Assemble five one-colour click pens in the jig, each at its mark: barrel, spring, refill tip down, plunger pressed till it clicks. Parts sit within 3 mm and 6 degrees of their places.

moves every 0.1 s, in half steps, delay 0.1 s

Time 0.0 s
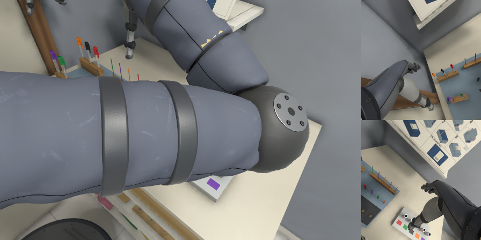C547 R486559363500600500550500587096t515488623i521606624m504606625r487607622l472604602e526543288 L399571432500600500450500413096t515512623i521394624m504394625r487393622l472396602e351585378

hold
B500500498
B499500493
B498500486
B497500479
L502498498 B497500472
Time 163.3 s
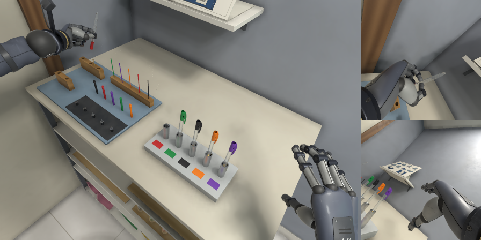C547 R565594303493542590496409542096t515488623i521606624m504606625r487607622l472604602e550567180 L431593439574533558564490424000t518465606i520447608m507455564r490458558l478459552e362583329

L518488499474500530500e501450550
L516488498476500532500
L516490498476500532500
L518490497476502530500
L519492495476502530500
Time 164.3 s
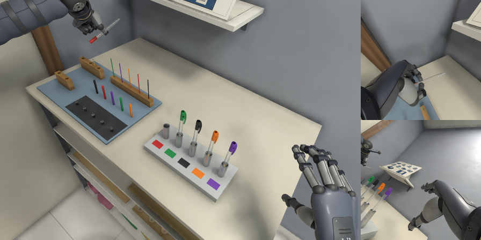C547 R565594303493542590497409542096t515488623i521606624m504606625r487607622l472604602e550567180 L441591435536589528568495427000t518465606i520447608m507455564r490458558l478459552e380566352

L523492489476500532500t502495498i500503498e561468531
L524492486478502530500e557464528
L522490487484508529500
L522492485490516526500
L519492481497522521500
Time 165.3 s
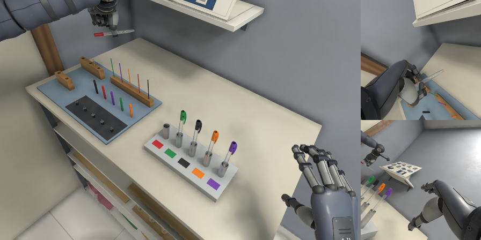C547 R565594303493542590496409542096t515488623i521606624m504606625r487607622l472604602e550566181 L451586424497599512540512409000t519464606i519446608m507455564r490458558l478459552e392558358

L524488470500530516500
L522488470500530516500
L522488472501530518500
L522488472501530518500e495488505
L522486472501530518500
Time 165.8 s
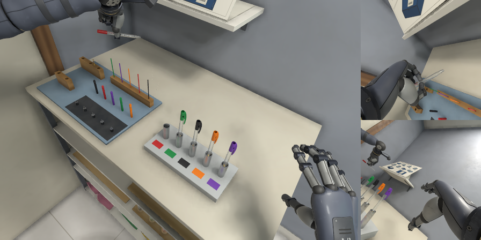C547 R565594303493542590496409542096t515488623i521606624m504606625r487607622l472604602e550566181 L456584418486598515514517402000t519464606i519446608m507455564r490458558l478459552e392557358

L522486470503530518500
L524488470500530516500
L522488472500528516500
L522488472501528518500
L522488470501530518500
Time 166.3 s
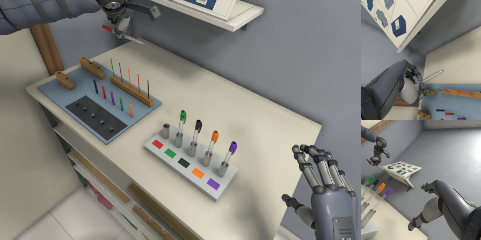C547 R565594303493542590496409542096t515488623i521606624m504606625r487607622l472604602e550567180 L462580410475594522485518403000t519464606i519446608m507455564r490458558l478459552e392555359

L522488470500530516500
L520488471502530516500
L520490471503528518500
L520490473501528518500
L520492473501528518500
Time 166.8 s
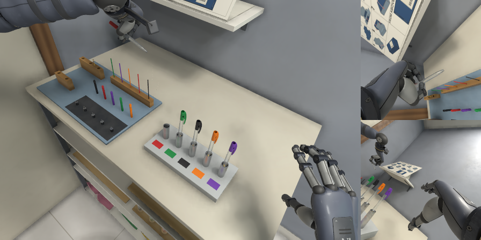C547 R565594303493542590496409542096t515488623i521606624m504606625r487607622l472604602e550567180 L467577403467589531456515411000t519464606i519446608m507455564r490458558l478459552e393553360

L520492473500528516500t499496498i500504498e503486506
L520492471500530516500
L518492473500530516500
L518494473500528516500
L518494473502528516500
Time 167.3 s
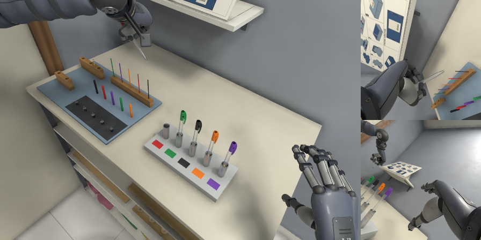C547 R565594303493542590496409542096t515488623i521606624m504606625r487607622l472604602e550567180 L473574395463582543430505429000t518464606i519446608m507455564r490458558l478459552e394550361

L518496473506526513500
L518496473510526511500
L518496471513524506500
L516496471514524502500
L514498472516524500500
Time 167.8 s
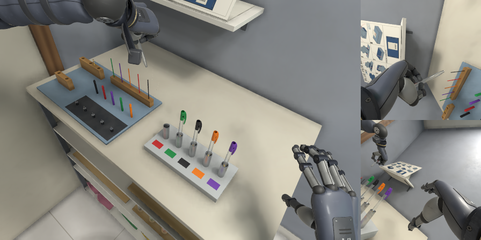C547 R565594303493542590497409542096t515488623i521606624m504606625r487607622l472604602e550567180 L477573389467575557416504445000t518464606i519446608m507455564r490458558l478459552e395549362

L514500472516522500500
L516500473516522500500
L516500473516522502500
L514500474516522502500
L514502474516524502500
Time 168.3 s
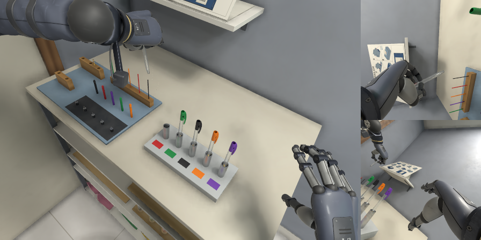C547 R565594303493542590497409542096t515488623i521606624m504606625r487607622l472604602e550567180 L482572382480565574407511466000t518464606i519446608m507455564r490458558l478459552e392550361

L513502476516524500500
L513502476516522500500
L513502476516522500500
L515504476516522502500
L515504476516522502500
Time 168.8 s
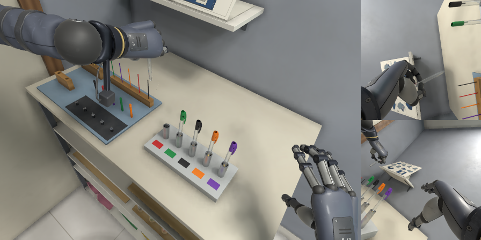C547 R565594303493542590496409542096t515488623i521606624m504606625r487607622l472604602e550567180 L487573375499551586401514490000t518464606i519446608m507455564r490458558l478459552e389552360

L513504476514522500500
L513502478514522500500
L513502478516522502500
L513504478516522502500
L513504478516522500500
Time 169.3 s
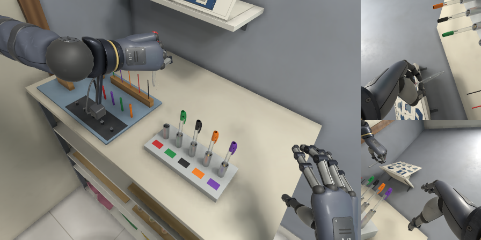C547 R565594303493542590496409542096t515488623i521606624m504606625r487607622l472604602e550567180 L491573370514539591401513510000t518464606i519446608m507455564r490458558l478459552e386553359

L513504478514522500500
L511504480514520500500
L506502489510512501500
L501500496
L500500500500502500500
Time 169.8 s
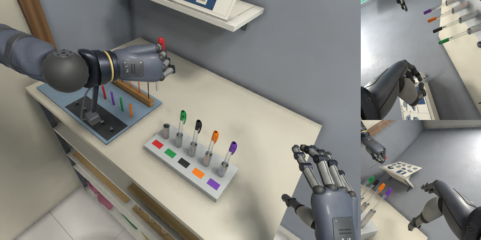C547 R565594303493542590496409542096t515488623i521606624m504606625r487607622l472604602e550567180 L494573365529529591404510527000t518464606i519446608m507455564r490458558l478459552e383554359

hold
hold
L505500491506508501500
L510502482512516500500
L511504480514520500500
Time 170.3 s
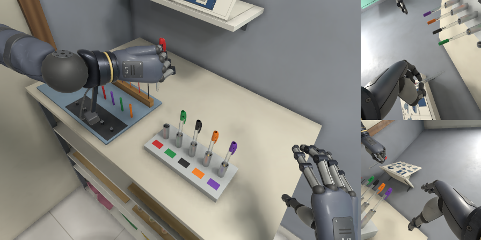C547 R565594303493542590496409542096t515488623i521606624m504606625r487607622l472604602e550567180 L495573364533526591406509531000t517464606i519446608m507455564r490458558l478459552e383554359

L511504480514522500500
L510506482516522502500
L508508487516522502500
L508510487514522500500
L510518486512522498500e489502496
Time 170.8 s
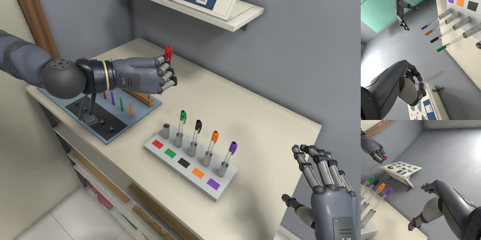C547 R565594303493542590496409542096t515488623i521606624m504606625r487607622l472604602e550567180 L498574359550514585414503550000t517464606i519446608m507455564r490458558l478459552e380554358

L510546486503522493500e488524486
L508574487497522490500e484548474
L505586491493522491500
L501580496493520491500
L500562498495514495500
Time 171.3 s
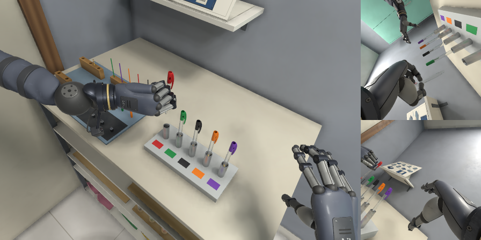C547 R565594303493542590497409542096t515488623i521606624m504606625r487607622l472604602e550567180 L501590356567510574426509566000t517464606i519446608m507455564r490458558l478459552e376562353

L498540498497510496500
L500518500
hold
hold
hold
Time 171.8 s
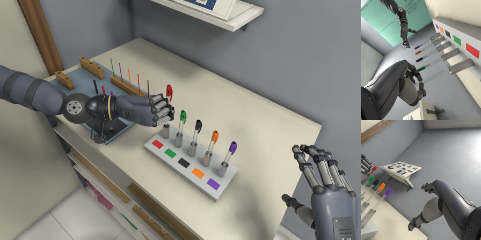C547 R565594303493542590496409542096t515488623i521606624m504606625r487607622l472604602e550567180 L501598355571510569430512570000t517464606i519446608m507455564r490458558l478459552e374570348

hold
L500502498504500499500
L500510498508500499500
L500526500508500499500
L500540500508500499500
L498544500
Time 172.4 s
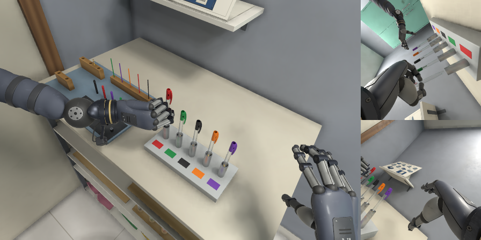C547 R565594303493542590496409542096t515488623i521606624m504606625r487607622l472604602e550567180 L501601355571506570430509571000t517464606i519446608m507455564r490458558l478459552e375571347

L500544500
L502536500t501497499i501505497
L502526500500500502500t501498499i501504498
L500512500t500499499i500501499
L500504498500500502500t500501500i500499500
